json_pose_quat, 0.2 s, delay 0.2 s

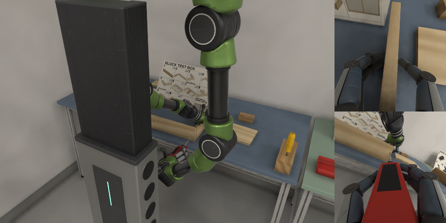R 321 -2 51, 100 -1 -5, 1 -87 50, 35, tips 0 -26 144, 12 26 146, -12 26 146. L 645 5 30, 67 6 -74, 6 -100 -2, 33, tips 0 26 146, 12 -25 147, -12 -25 147. Base. Camera -629 -500 905, 74 44 -50, 51 -86 -1
{"right": {"position": [0.321, -0.002, 0.051], "rotation": [0.183, 0.701, 0.184, 0.664], "gripper": 0.035, "thumb": [0.000, -0.026, 0.144], "index": [0.012, 0.026, 0.146], "middle": [-0.012, 0.026, 0.146]}, "left": {"position": [0.645, 0.005, 0.030], "rotation": [0.021, -0.933, -0.022, -0.359], "gripper": 0.033, "thumb": [0.000, 0.026, 0.146], "index": [0.012, -0.025, 0.147], "middle": [-0.012, -0.025, 0.147]}, "base": [0.000, 0.000, 0.000]}

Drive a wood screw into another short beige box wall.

{"right": {"rotation": [0.183, 0.702, 0.184, 0.664], "gripper": 0.020, "thumb": [0.000, 0.013, 0.124], "index": [0.012, -0.009, 0.131], "middle": [-0.012, -0.007, 0.133]}, "left": {"position": [0.644, 0.005, 0.025], "gripper": 0.034, "thumb": [0.000, 0.025, 0.145]}}
